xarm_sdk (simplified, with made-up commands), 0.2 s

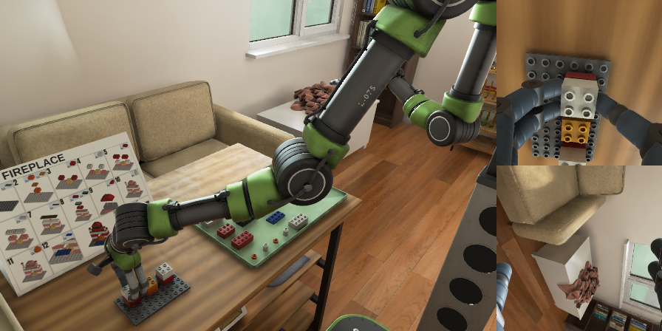R 538 -409 270, 83 -23 -50, 51 -4 86, 126, tips 0 -75 146, 12 74 147, -12 74 147. L 463 585 49, -4 1 -100, 100 1 -4, 25, tips 0 21 144, 12 -22 146, -12 -21 146. Base. Camera -146 858 751, 58 -64 -50, -72 -69 4
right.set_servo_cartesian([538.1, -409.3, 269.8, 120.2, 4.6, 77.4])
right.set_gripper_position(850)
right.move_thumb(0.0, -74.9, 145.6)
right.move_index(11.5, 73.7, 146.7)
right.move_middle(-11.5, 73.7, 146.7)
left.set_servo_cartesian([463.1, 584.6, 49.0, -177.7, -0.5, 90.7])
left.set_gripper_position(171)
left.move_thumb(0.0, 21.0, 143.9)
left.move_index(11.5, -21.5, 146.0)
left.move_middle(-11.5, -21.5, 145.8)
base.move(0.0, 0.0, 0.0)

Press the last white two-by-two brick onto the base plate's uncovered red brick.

right.set_servo_cartesian([538.1, -409.4, 269.7, 120.2, 4.5, 77.4])
right.move_thumb(0.0, -74.8, 145.6)
right.move_index(11.5, 73.6, 146.8)
right.move_middle(-11.5, 73.6, 146.8)
left.set_servo_cartesian([462.8, 582.9, 42.2, -177.6, -0.4, 90.7])
left.set_gripper_position(70)
left.move_thumb(0.0, -1.6, 134.4)
left.move_index(11.5, -0.6, 138.0)
left.move_middle(-11.5, -2.1, 139.0)
base.move(0.1, -0.1, 0.0)
